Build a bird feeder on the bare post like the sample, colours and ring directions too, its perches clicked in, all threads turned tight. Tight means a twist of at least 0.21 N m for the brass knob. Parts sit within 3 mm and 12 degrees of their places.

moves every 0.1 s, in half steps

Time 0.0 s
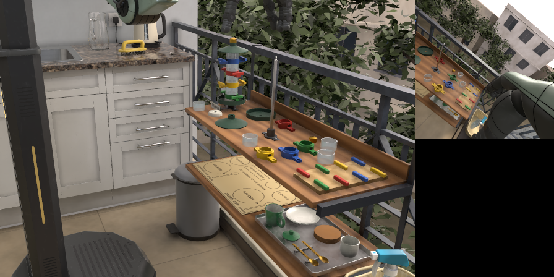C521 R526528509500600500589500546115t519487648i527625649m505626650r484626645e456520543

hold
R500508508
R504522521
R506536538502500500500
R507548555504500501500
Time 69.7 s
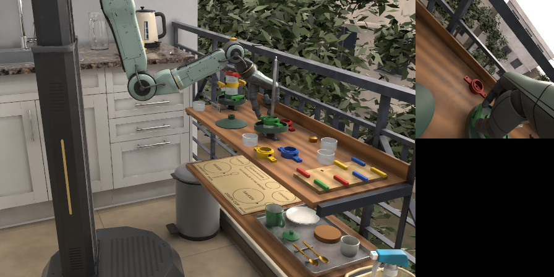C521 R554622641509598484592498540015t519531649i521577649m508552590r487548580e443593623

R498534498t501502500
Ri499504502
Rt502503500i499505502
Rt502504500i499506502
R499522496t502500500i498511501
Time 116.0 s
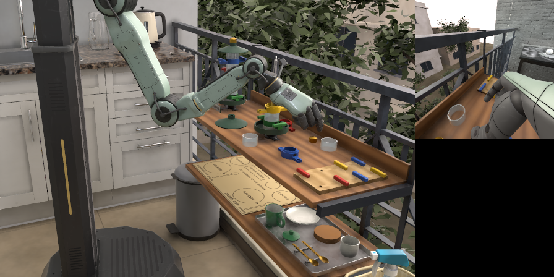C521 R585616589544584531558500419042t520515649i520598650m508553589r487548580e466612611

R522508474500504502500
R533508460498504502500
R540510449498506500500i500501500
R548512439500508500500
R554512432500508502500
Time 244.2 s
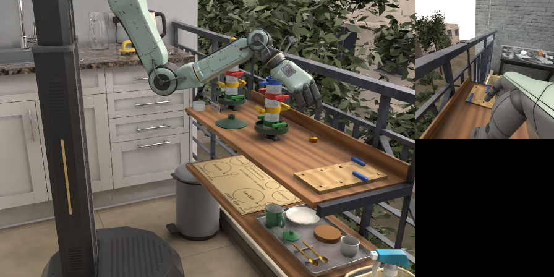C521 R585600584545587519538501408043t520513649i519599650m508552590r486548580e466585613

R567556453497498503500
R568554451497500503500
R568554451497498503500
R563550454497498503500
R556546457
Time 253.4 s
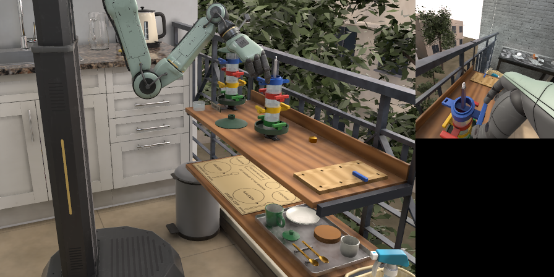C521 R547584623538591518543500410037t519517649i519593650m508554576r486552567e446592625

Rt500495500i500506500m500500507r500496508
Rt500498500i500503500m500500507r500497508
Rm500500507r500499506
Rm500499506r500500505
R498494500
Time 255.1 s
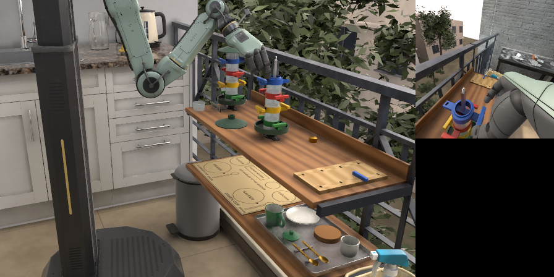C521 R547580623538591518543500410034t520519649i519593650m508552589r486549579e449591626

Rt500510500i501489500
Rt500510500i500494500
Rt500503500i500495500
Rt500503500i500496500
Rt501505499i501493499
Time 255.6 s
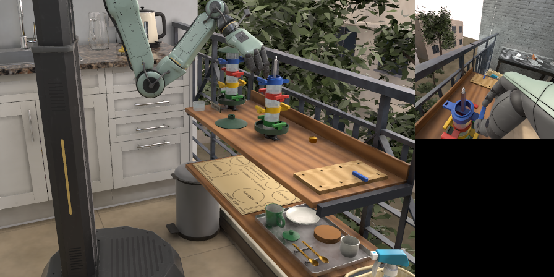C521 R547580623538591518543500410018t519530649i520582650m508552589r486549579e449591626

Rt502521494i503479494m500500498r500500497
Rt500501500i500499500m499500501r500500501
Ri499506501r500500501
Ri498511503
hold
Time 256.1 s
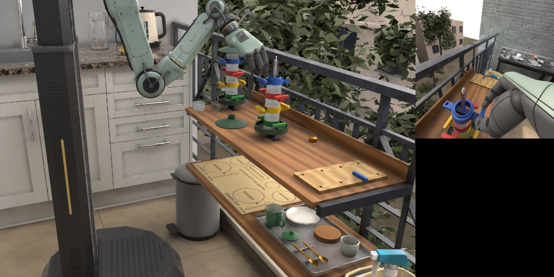C521 R547580623538591518543500410012t520534649i521578650m508552590r486549580e449591626

hold
R500510500
R500520500
R500524500
R500526500
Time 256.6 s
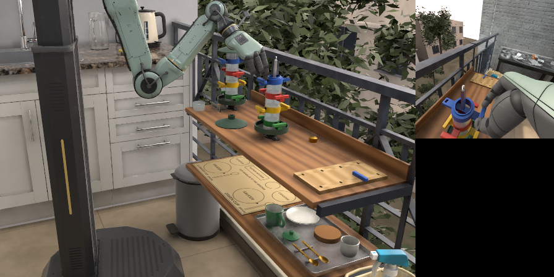C521 R547582623539590518543499410014t520533649i521579650m507552590r486549580e447591625

R502534500
R502542502t498500500
R503538503i499502500
Rt496500500
Ri498504501
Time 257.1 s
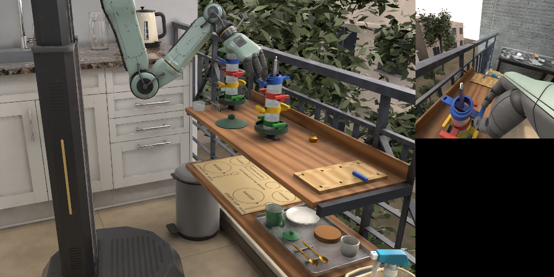C521 R546583623540590518543499410012t522534648i521577649m507552590r486549580e445592625

Rt496500500i499503501
Rt498508498i501494499m500500497r500500498
Rt499516496i502486496m501499496r500500496
Rt499520495i502483495
Rt499518495m500500496r500500496
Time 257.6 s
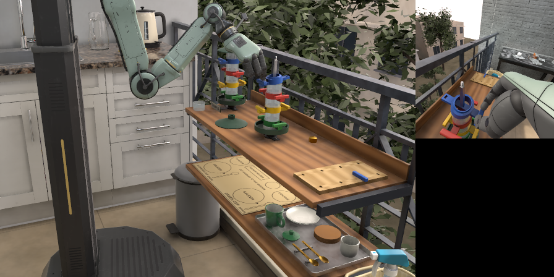C521 R545584624539590519543500410000t523540647i523566646m508551586r486549576e445592625

Rt496492502i498514504m500500503r500500503
Rt494487503m500500503
R512526492498502502500t494485504m500500503r500500504
Rt493486503i497517504m500501502
R507520504t493487503i497518505
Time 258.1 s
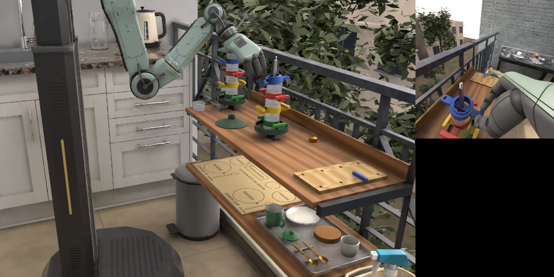C521 R546584623540590519543501410004t522537648i522568647m508552589r486548579e445592625

R507506504t493487502i497520504
R508490502t493487502i497520504
R506476499t497495501i497518503
R508470493t502505500i498512502
R513470486500500502500t504508499i500498500
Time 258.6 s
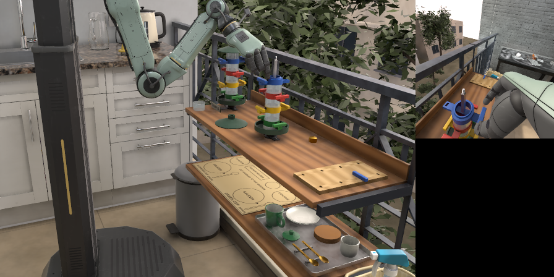C521 R548579623538591518543500409026t516526650i519591652m508552590r486548579e450591626

R524482474497500503500i501491499
R539498461497500505500i502490498
R551514445496500507500i501493499
R557528435496500507500
R558538429496502507500
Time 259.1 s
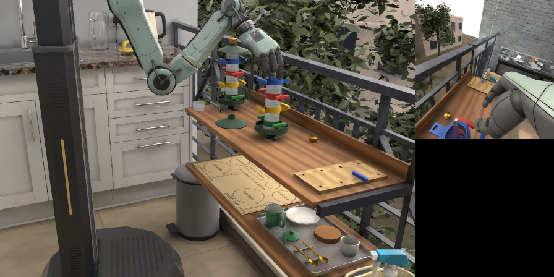C521 R559580611533593516543500410015t519532649i520580650m508552590r486548579e461587623

R556548428494502509500
R554554428494500509500
R552556427494500509500
R550558429494502507500
R548558430494502507500
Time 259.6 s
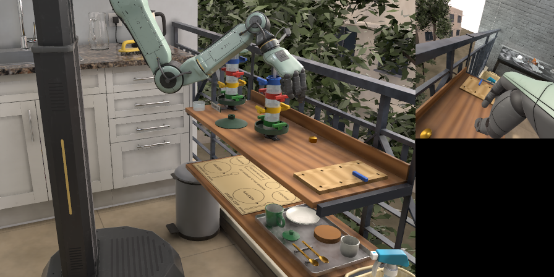C521 R573595591524596512542501409015t519532649i520580650m508552590r486549579e469584616

R544556436494500507500
R540548445495500505500
R532536458497500503500
R520526472497500503500
R512514482
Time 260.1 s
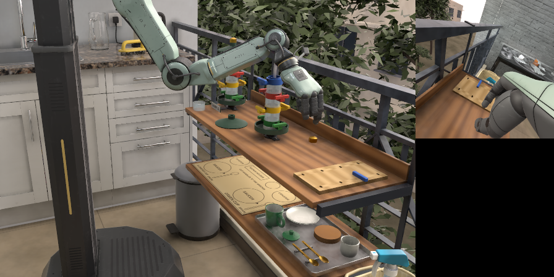C521 R583606577517598509542501409015t519532649i520580650m508552590r486549579e476580611

hold
R500502500
hold
hold
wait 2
R500498500
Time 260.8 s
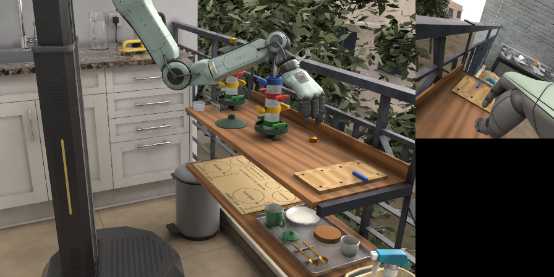C521 R583607576518598508542500409015t519532649i520580650m508552590r486549579e476580611

Re504506501
hold
Re506512499
Re508516500
Re508520500
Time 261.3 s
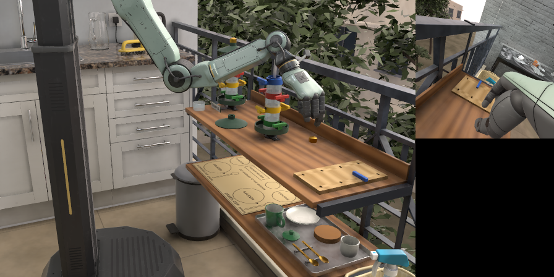C521 R583607576518598508542500409015t519532649i520580650m508552590r486549579e477582611

Re511522498
R500498500e513524499
Re513526499
Re515526499
Re515528497
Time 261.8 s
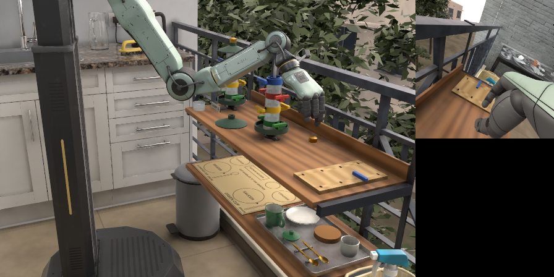C521 R583607576518598508542500409015t519532649i520580650m508552590r486549579e480589610

R502498500e517528497
Re517528497
Re517528497
Re517528497
Re517528497
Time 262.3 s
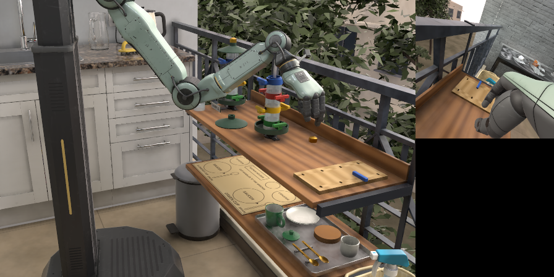C521 R584607576518598508542500409015t519532649i520580650m508552590r486549579e485597610

Re519526498
Re519526498
Re519526498
Re519524496
Re519524498
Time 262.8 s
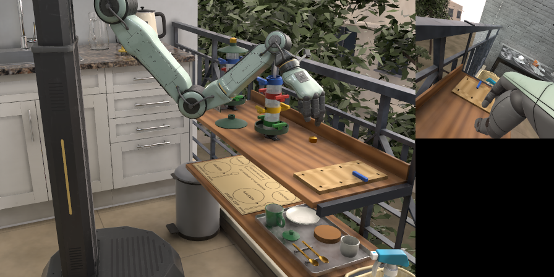C521 R584607576518598508542500409015t519532649i520580650m508552590r486549579e490604609

Re519524498
R500500500e519524496
Re517520497
R500500500e515516497
Re511512498
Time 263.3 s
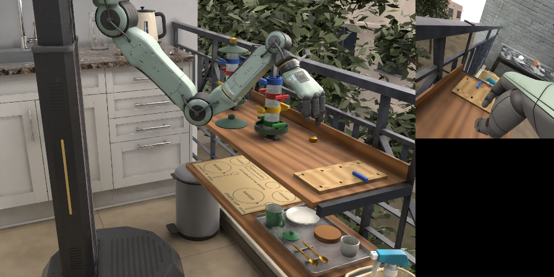C521 R583607576518598508542500409015t519532649i520580650m508552590r486549579e495610608

Re508510500
hold
Re504506501
R500502500
hold
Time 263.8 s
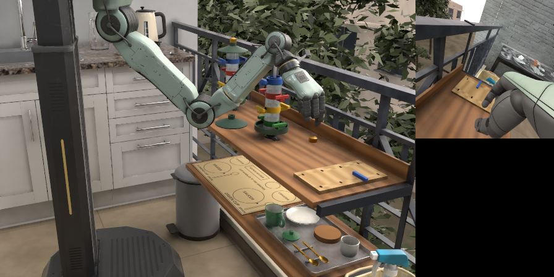C521 R583607576518598508542500409015t519532649i520580650m508552590r486549579e496612608

hold
R509506488500500502500t500498500i499503500
R520512474497500503500t500494500i499506500
R531518460497500505500t500491500i499509500
R539520451497500505500t500489500i499510500
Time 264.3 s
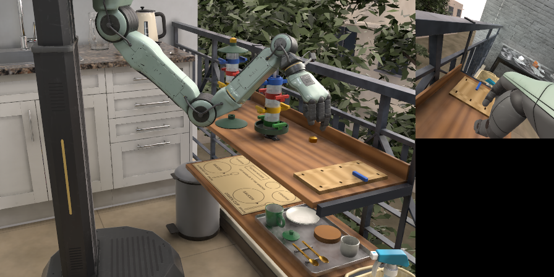C521 R588609571515599507542500409023t519527649i520585650m508552590r486549579e498609605

R545524442496500507500t500489500i500511500
R551526433496502507500t500489500i500511500
R554528430496502507500
R553528434494500507500
R548524439494500507500
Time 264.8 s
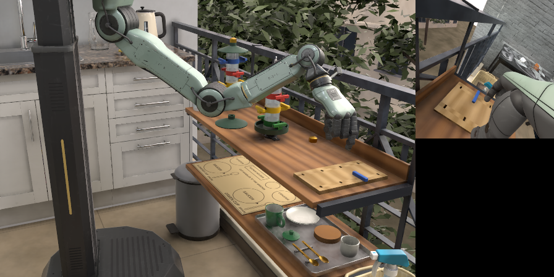C521 R601617553506600504542501409044t519513649i519599651m508552590r486549579e506597597

R545522444495500505500
R540520447495500503500
R534518454495500503500
R530514464495502503500
R524510473
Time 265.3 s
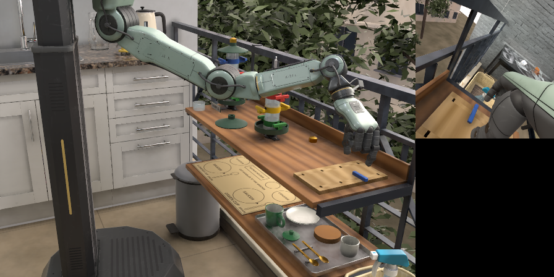C521 R611622540500600501542501409044t519513649i519600651m508552590r486549579e514580591

R514506481498500500500
R506504489
hold
hold
hold
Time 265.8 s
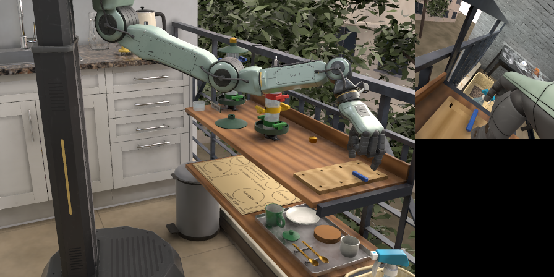C521 R613623537500600500542500409044t519513649i519599651m508552590r486549579e516575590

R500516502
R500532502
R500540502
R502538500
R500534500
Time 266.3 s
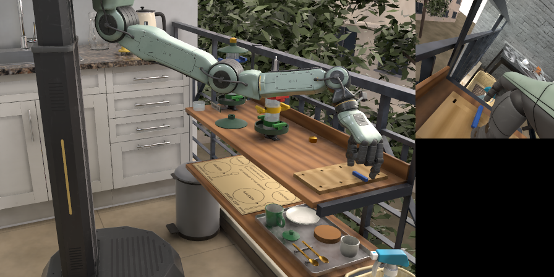C521 R613631537500600500542500409044t519513649i519600651m508552590r486549579e515577590

R498522500
R500510500
R500504500
hold
hold
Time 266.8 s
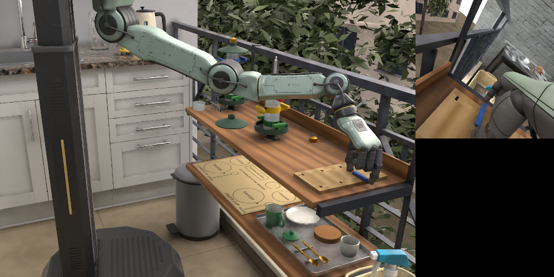C521 R613634537500600500542500409044t519513649i519600651m508552590r486549579e515577590

Rt500504500
Rt500507500i500497500
hold
Rt500505500i500497500
Rt500504500i500496500
Rt500499500i500495500
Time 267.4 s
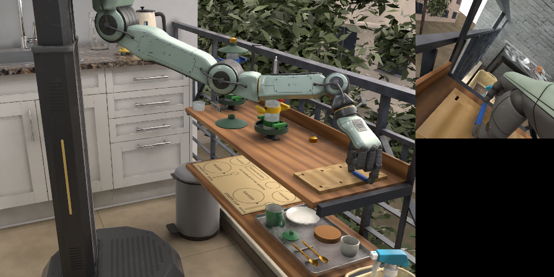C521 R613634537500600500542500409035t519520649i519596651m508552590r486549579e515577590

Ri500495500
Ri500498500
Rt501508499i501493499m500500498r500500499
Rt502516497i502486497m500499496r500500496
Rt502522496i503480496
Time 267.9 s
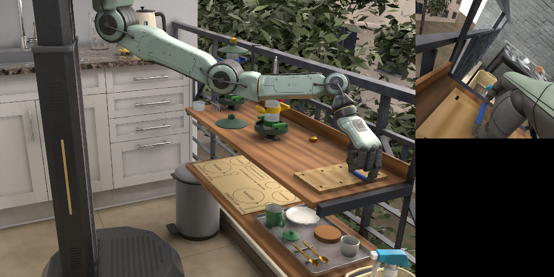C521 R613634537500600500542500409031t520521648i520591650m508552587r486549577e515577590

Ri502481496m500500496r500500496
Rm500500496r500500497
Rm500500496r500500497
Ri502481497m500500496r500501497
R500498500
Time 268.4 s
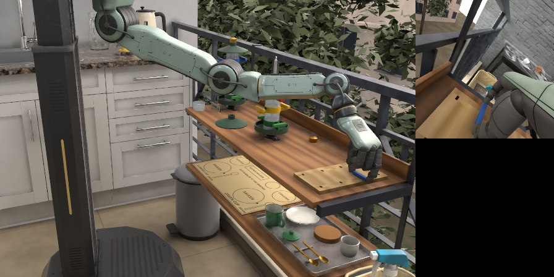C521 R613634537500600500542500409031t520521648i519590650m508552581r486549572e515577590

R500488500m500500496r500501497
R500478502
R500472502m500501497r500501497
R497472505
R492470519
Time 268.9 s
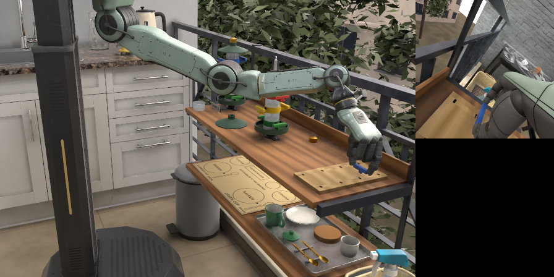C521 R613628538500600500541500409031t520521648i519591650m508553577r486551568e515578590

R483470533m500501499r500501499
R475468548
R469470561
R464468570
R462468572
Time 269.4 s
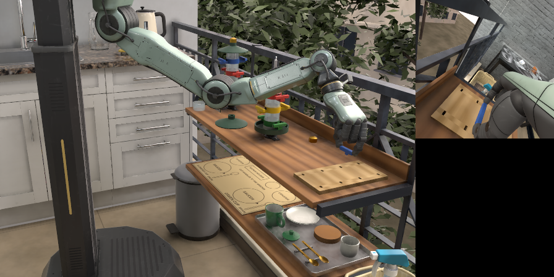C521 R605619553501600500542499409032t520521648i519591650m508554576r486551567e510592598

R465472566t500519496i503480496
R472478555
R479484542
R485488530
R493494515
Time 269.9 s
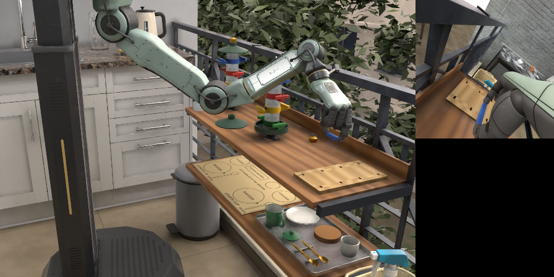C521 R598614566501600500542500409032t518521648i519590650m508554576r486551567e507598605

hold
hold
hold
hold
hold
Re498498502
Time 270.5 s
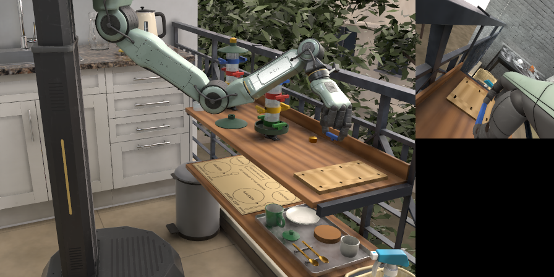C521 R598614566500600500542500409032t518521648i519590650m508554576r486551567e507598605

Re496494501
Re494492501
R500502500e494492501
Re493490503
Rt502520497e493488503
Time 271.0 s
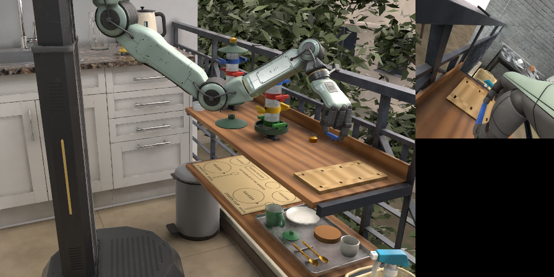C521 R599614566500600500542500409032t518521648i519590650m508554576r486551567e506596605

Re491486502
Re491486502
Re491484502
Re489482502
Re489478502
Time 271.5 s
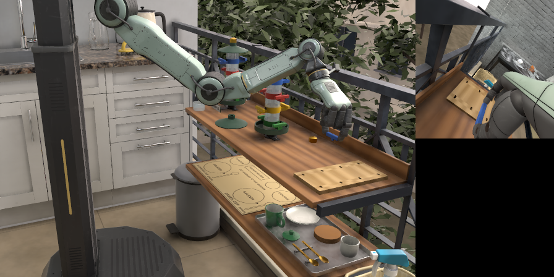C521 R598614566500600500542500409032t519521648i519590650m508554576r486551567e504591606

Re489478504
Re489476504
Re489474504
Re489474504
Re489474502
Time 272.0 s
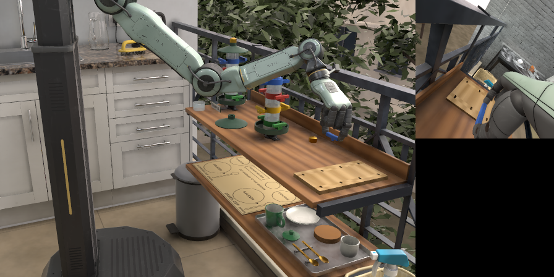C521 R598615566500600500542500409032t519521648i519590650m508554576r486551567e501584606

Re489472502
R500500500e489470502
Re489470502
Re491470502
Re491470502
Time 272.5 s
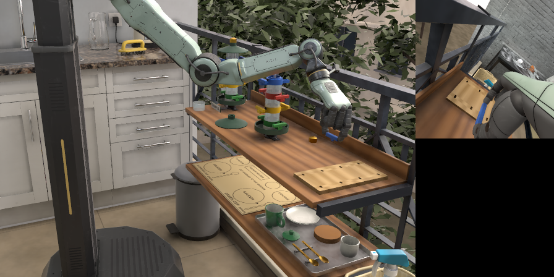C521 R598615566500600500542500409032t519521648i519590650m508554576r486551567e499575607

Re493468503
Re493468503
Re493468503
Re494466501
Re496464501
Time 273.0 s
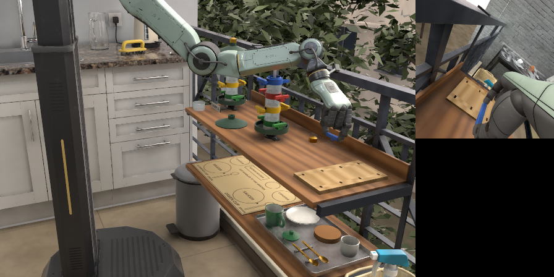C521 R598615566500600500542500409032t519521648i519590650m508554576r486551567e498566607

Re496464501
Re496464501
Re498462502
Re500460502
Re500460500
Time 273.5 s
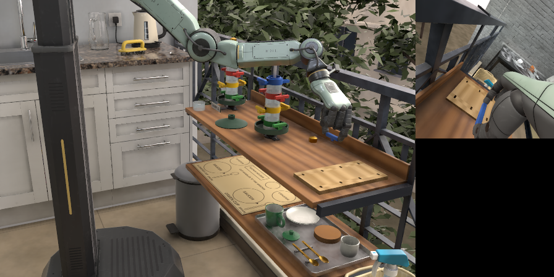C521 R598615566500600500541500409032t519521648i519590650m508554576r486551567e497555607

Re500460500
Re502458500
R500498500e504456501
Re504456499
Re506454499
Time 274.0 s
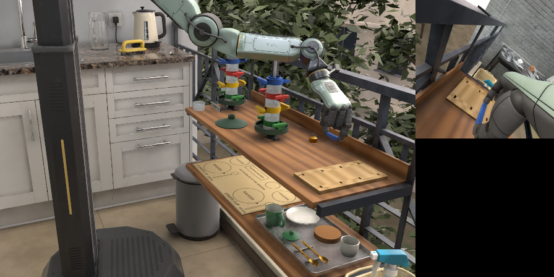C521 R598615566500600500542500409032t519521648i519590650m508554576r486551567e498543607

Re506458499
Rt503520497i502481497e506466499
R500498500e506470499
Re506472499
Re506474499
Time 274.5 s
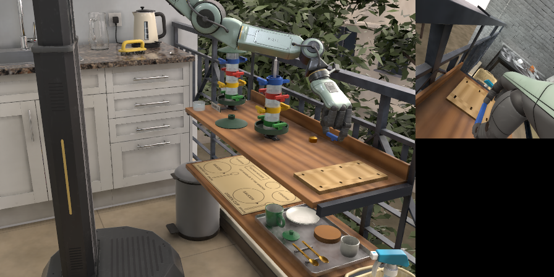C521 R598614566500600500541500409032t520522649i519591650m508554576r486551567e500533606

Re506478499
Re504482499
hold
R500498500e502490500
hold
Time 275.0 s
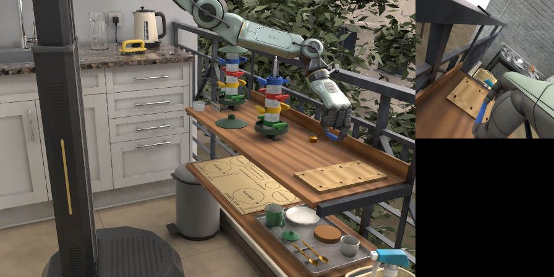C521 R598614566500600500542500409032t520522649i519591650m508554576r486551567e502529606

hold
hold
Rt500519496i503480496
hold
hold
R496492509
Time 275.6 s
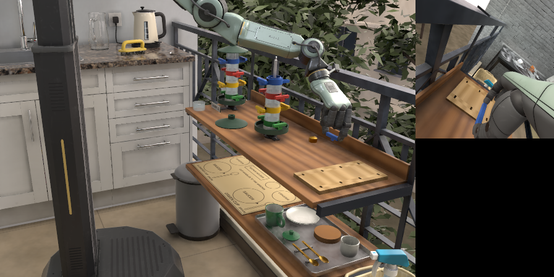C521 R598614566500600500542500409032t519521648i519590650m508554576r486551567e502528606

R490484527
R485474542
R480468553
R477462560
R472456574
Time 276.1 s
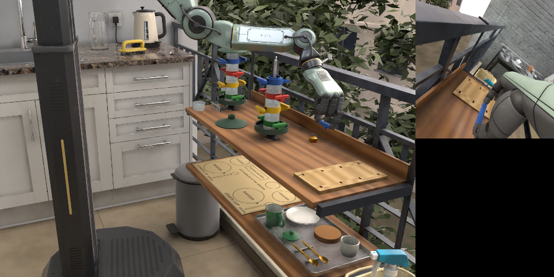C521 R594607577501600500541500409032t519521648i519590650m508554576r486551567e492539613

R468450583500498502500
R467448587
R467448587
R467450587
R467452589
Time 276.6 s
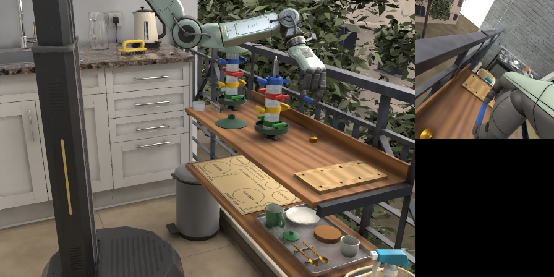C521 R584593601501600499542499409032t519521648i519590650m508554576r486551567e482547623

R467450589
R467450587
R469450585
R470454582
R474464572
